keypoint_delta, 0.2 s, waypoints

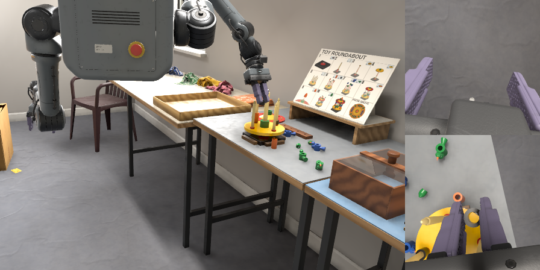R 246 310 1359, 23 85 -48, -90 0 -43, 21. L -734 546 1608, -13 97 20, 99 11 7, 94. Base. Camera 1300, 1 32 95, 100 -4 0

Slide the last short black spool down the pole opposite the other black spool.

R485482534486500494522500510 L500500500500500500500500500 B500500500
